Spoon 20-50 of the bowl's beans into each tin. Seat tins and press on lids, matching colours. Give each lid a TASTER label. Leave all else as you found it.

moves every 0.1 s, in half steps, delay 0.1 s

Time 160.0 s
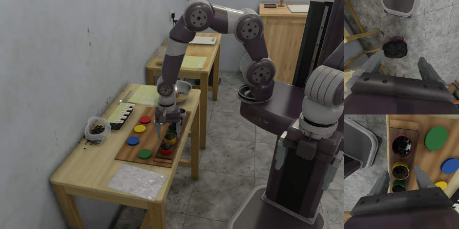C534 R488676479500600500401500489068e519556480 L571622370500600500577500437094e621533405

R450490473500454500500
R452496473500454500500
R452496473500452500500
R452496473498454501500
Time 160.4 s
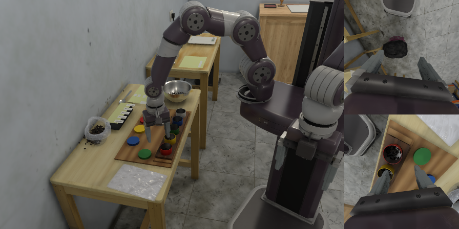C534 R476675472501600501413501451068e515559476 L570623370500600500577500437094e622533405

R452496473498454501500
R454496474499454502500
R454494474501454502500
R464496480500466500500
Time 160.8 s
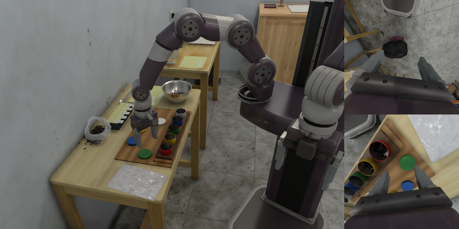C534 R466675467500600500432501427068e510563473 L570622370500600500577500437094e622533405

R484496490498484501500
hold
R502498501
hold
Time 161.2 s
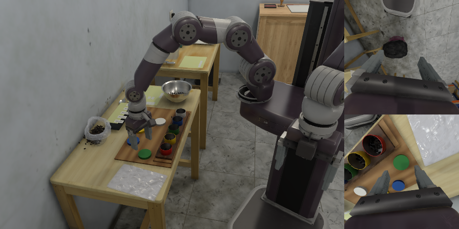C534 R464675465500600500437500422068e509564472 L571622370500600500577500437094e622533405

hold
hold
R507512496
R512530492
R510540493
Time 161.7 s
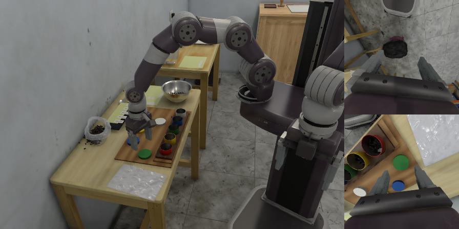C534 R465677465500600500437500422068e508566472 L570622370500600500577500437094e622533405

R507542496
R506540498
R504534499
R502518499501500502500
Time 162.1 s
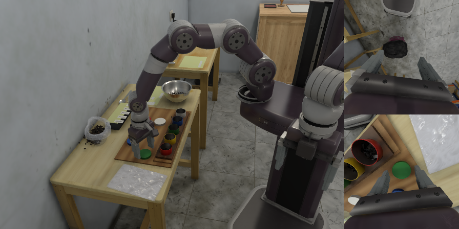C534 R466687464501600500437500422068e505573471 L570623370500600500577500437094e622533405

R502506501
hold
hold
R502496499500500500460
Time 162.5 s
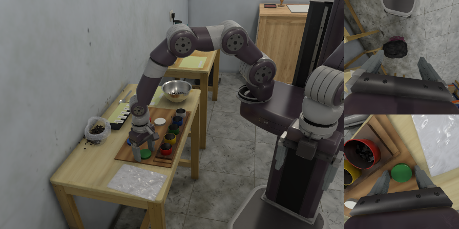C534 R466689464500600500437500422068e505573471 L570622370500600500577500437094e622533405

R502498499500500500460
R502498501500500500460
R502498501500500500490
R502498501500500500490
R502498499500500500490
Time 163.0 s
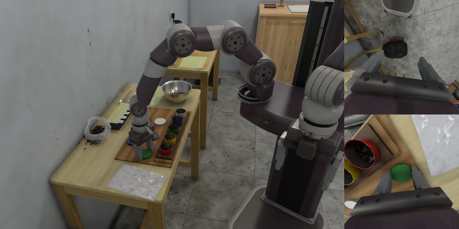C534 R466688464500600500437500422052e505573471 L570623370500600500577500437094e622533405

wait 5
R502470501
R503440503500502500500
R514424517500512500500
R529428533500524500500
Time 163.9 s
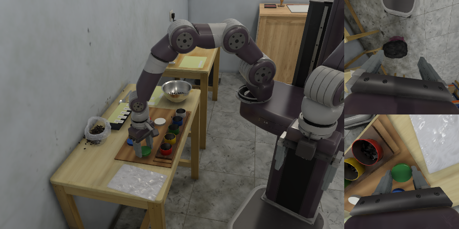C534 R467678465500600500434500425052e509565472 L570623370500600500577500437094e622533405

R541452550500538500500
R548482563499548498500
R555498569501552498500
R555500569502554499500
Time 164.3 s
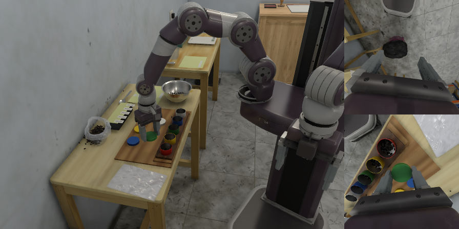C534 R475672476500600499416499446052e516557480 L571622370500600500577500437094e621533405

R555500571502554499500
R555500571502554499500
R555500571502554499500
R555500569500552500500
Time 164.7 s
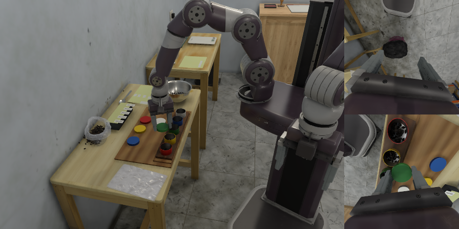C534 R488673493500600500401500489052e521554489 L570622370500600500577500437094e621533404

R553500565500550500500
R547500559502546499500
R530500537502528499500
R512498513502510499500
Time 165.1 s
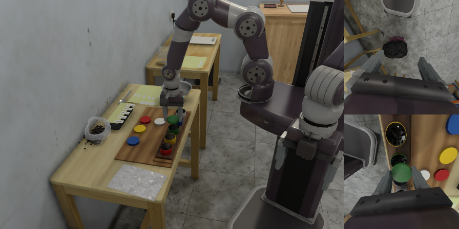C534 R497673505500600499402500520052e526552496 L571622371500600500577500437094e621533405

R503498503
hold
hold
hold
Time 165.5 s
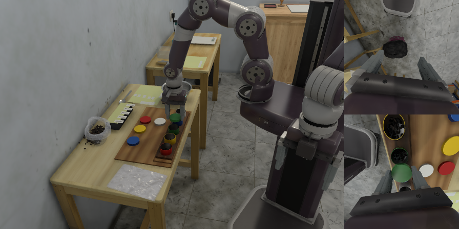C534 R497673505500600500402500521052e526552496 L570622370500600500577500437094e621533405

R498502488498500488500
R493506477494500475500
R490508474493500469500
R489508476493500471500
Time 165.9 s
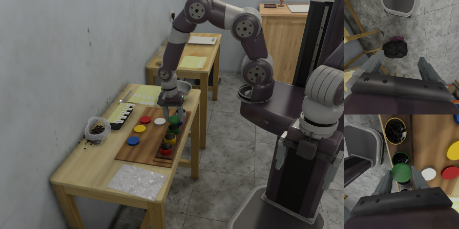C534 R495675501518598496404519520052e519556495 L570622370500600500577500437094e622533405

R490506476493500471500
R493506477494500473500
R495510485495500476500
R500512494495500483500
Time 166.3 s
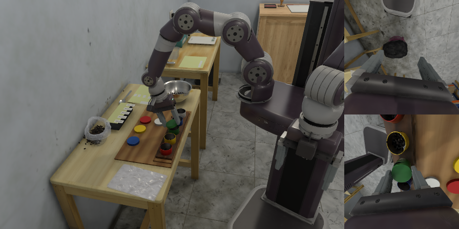C534 R493677497536593493409536519052e510565494 L570622370500600500577500437094e622533405

R506508498498500494500
R512502498502500506500
R512502498504500520500
R508502500506500532500
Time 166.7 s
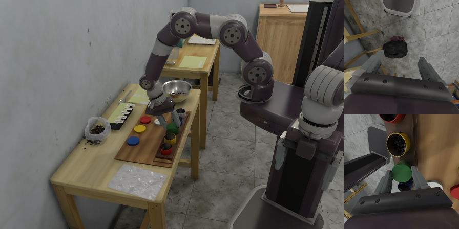C534 R495678496533594493408533519052e511564494 L570623370500600500577500437094e622533405

R506504500507500536500
R506506500507500536500
R504506501508500533500
R502506499506502527500
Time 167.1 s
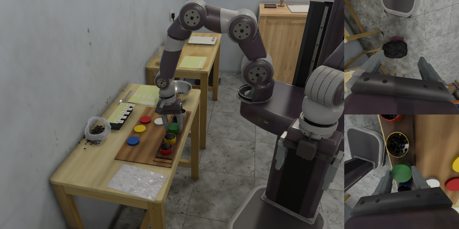C534 R495680497504600499402504521052e519558492 L570622370500600500577500437094e621533405

R502504499503500516500
hold
hold
R502502499499500498510
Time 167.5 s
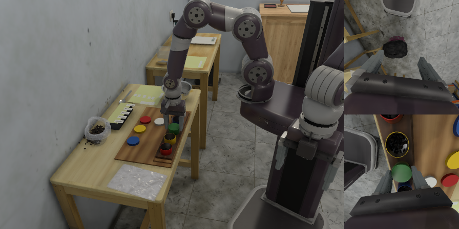C534 R495680496499600500402499520052e520557492 L571622370500600500577500437094e621533405

hold
hold
hold
R502496499
R502482501
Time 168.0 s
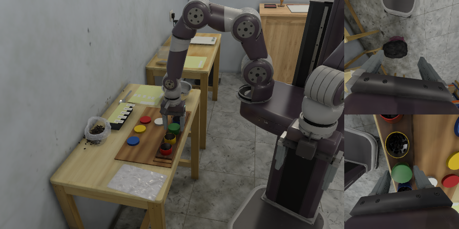C534 R495681496500600500402500521062e520558492 L570622370500600500577500437094e621533405

R504466501
R504470501
R502486499500500500466
R500500500
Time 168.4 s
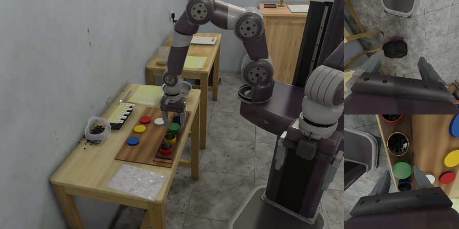C534 R496676497500600500402500520060e523554491 L571622370500600500577500437094e621533405

R500510500
R502518501
R504522501
R502522499
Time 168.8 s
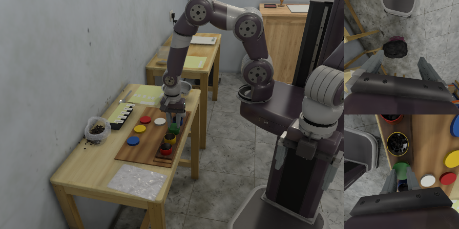C534 R495678497500600500402500520028e521556492 L570622370500600500577500437094e621533405

R504528499
R502530499
hold
R496502501500500500500
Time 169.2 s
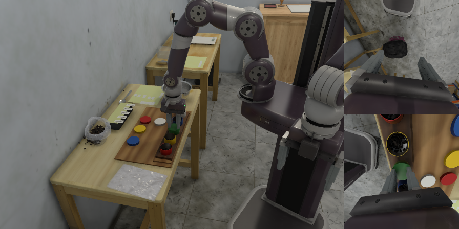C534 R495678497499600500402499520028e521556492 L571623370499600500577501437094e621533404

hold
hold
hold
hold
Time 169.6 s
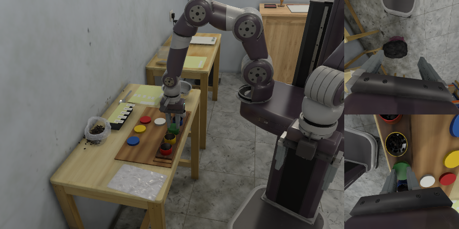C534 R495678497499600500402499520029e521556492 L571622370500600500577500437094e621533405

R502502499
R502506499
R502512499
R502518499
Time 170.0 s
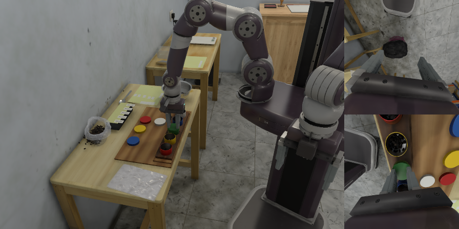C534 R495678497499600500402499520029e521556492 L571622370499600500577501437094e621533405

R502524499
R502528499
hold
hold
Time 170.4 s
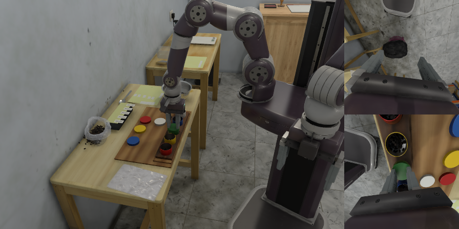C534 R495678497499600500402499520029e521556492 L571623370499600500577501437094e621533404

R502512499
R501498502499498498500
R495484512500490500500
R486472523501480502540
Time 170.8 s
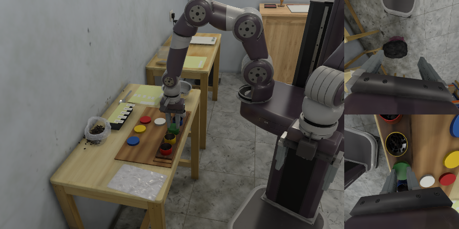C534 R494677498500600500401500517028e522555492 L570623370500600500577500437094e622534405

R478478536500466500500
R468492547500456500500
R466500552500452500500
R464500553500450500500
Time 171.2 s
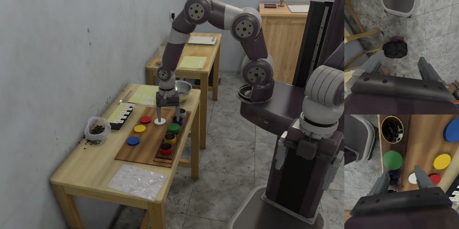C534 R487675507500600499401500487069e521556497 L570622370500600500577500437094e622533405

R464500553502450499500
R466500552502450501500
R467500550501452502500
R468500547500456500500
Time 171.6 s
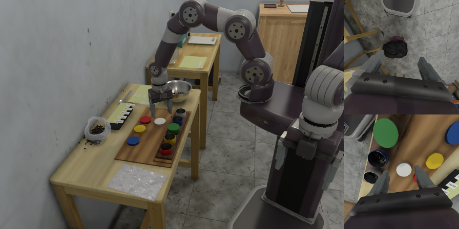C534 R479675519500600499413500451069e517561504 L571622370500600500577500437094e622533405

R482498529500474500500
R495498510
R500498500502498501500
R502498499
